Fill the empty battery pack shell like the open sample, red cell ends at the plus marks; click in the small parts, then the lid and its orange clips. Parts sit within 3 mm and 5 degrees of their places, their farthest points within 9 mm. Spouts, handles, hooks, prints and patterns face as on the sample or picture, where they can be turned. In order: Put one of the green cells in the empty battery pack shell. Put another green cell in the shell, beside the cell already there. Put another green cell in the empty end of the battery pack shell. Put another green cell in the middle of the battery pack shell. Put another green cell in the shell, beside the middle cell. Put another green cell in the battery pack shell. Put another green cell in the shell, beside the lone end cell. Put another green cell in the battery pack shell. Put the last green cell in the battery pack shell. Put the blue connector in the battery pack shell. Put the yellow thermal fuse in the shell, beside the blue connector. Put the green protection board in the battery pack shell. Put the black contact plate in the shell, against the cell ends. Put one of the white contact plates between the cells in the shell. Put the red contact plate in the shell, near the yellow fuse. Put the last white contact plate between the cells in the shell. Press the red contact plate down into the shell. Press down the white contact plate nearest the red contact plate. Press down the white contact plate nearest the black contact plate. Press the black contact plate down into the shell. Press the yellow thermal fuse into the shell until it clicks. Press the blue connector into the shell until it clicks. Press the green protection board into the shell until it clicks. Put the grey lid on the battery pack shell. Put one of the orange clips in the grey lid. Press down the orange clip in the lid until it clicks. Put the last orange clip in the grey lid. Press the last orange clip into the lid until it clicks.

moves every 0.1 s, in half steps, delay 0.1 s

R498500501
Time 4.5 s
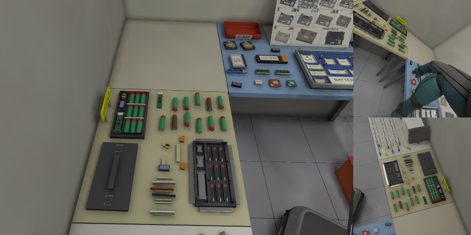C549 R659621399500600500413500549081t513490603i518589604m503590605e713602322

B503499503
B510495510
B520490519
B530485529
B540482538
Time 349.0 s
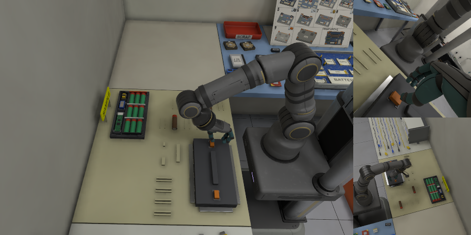C549 R543675375505600500600495500024t513521605i520557605m506558605e586603389

R501524502
R500524500
R498524501
hold
hold
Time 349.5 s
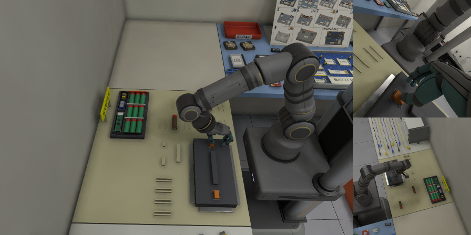C549 R543677375505600500600495499023t513522604i520557605m506558605e585603389

R501522502
hold
hold
Rt500498501
R500520500t500496501i500502500m500502500
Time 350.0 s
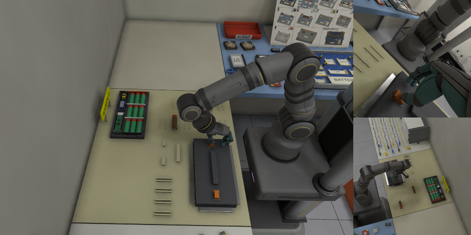C549 R543678375503600501600497499022t513522604i520557605m506558605e585603389

R500510500t500489501i500508500m500507500
R500494500t500487501i500508500m500508500
R494464502t500485501
R486430502497500499500t500485501
R475404502499500503500t500496500
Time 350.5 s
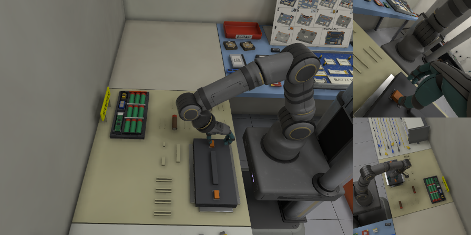C549 R542673375505600500600495499044t513509605i520565605m506566605e586603389

R466398500500500506500t500503500
R466418500500500506500t500505500
R475446500
R484472501
R489488499502498499500e483506526
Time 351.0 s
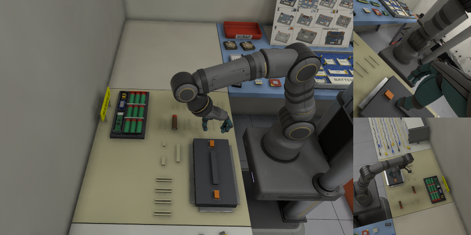C549 R537659375502600500600498499041t513512605i520565605m506566605e586603389

R492488501501500502500e483508550
R494488502e489506550
Re496504533
hold
R500498500
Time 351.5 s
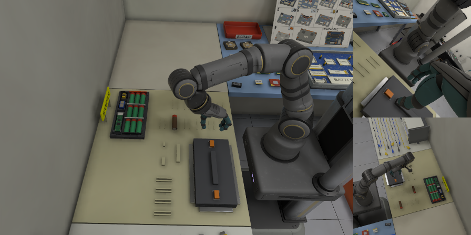C549 R536656375500600500600500499041t513512605i520565605m506566605e583604395

hold
hold
hold
hold
hold
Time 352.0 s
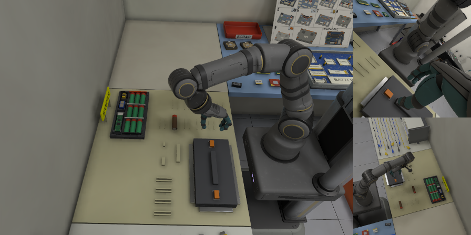C549 R536656375501600500600499499041t513512605i520565605m506566605e583604396

hold
hold
hold
hold
hold
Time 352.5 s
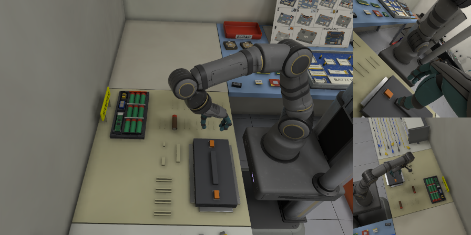C549 R536656375501600500600499499041t513512605i520565605m506566605e583604396

hold
hold
hold
hold
hold
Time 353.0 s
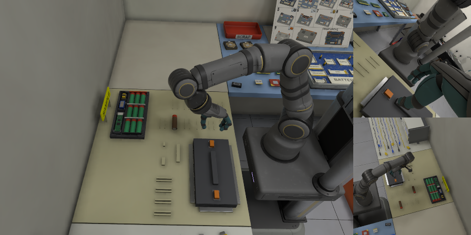C549 R536656375501600500600499499041t513512605i520565605m506566605e583604396

hold
hold
hold
hold
hold
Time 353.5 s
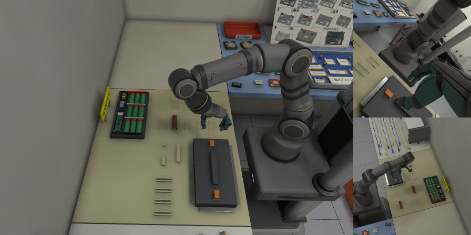C549 R536656375501600500600499499041t513512605i520565605m506566605e583604396

hold
hold
hold
hold
hold
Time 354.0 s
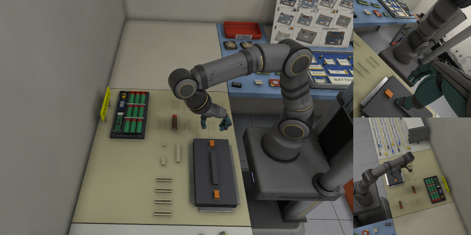C549 R536656375501600500600499499041t513512605i520565605m506566605e583604396

hold
hold
hold
hold
hold
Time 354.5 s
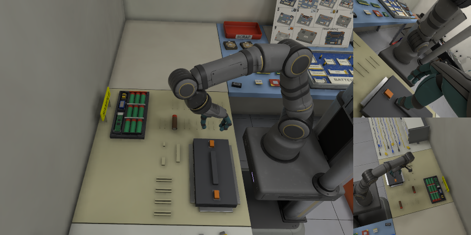C549 R536656375501600500600499499041t513512605i520565605m506566605e583604396

hold
hold
hold
hold
hold
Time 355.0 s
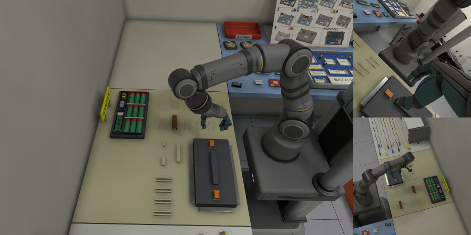C549 R536656375501600500600499499041t513512605i520565605m506566605e583604396

hold
hold
hold
hold
hold
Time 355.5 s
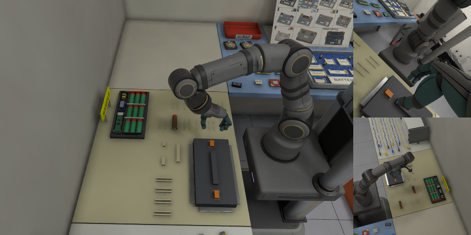C549 R536656375501600500600499499041t513512605i520565605m506566605e583604396

hold
hold
hold
hold
hold
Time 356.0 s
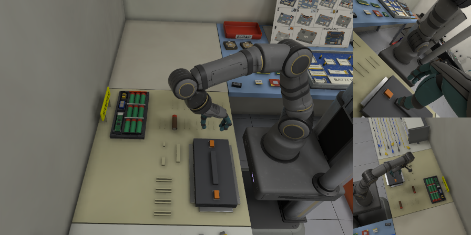C549 R536656375501600500600499499041t513512605i520565605m506566605e583604396

done
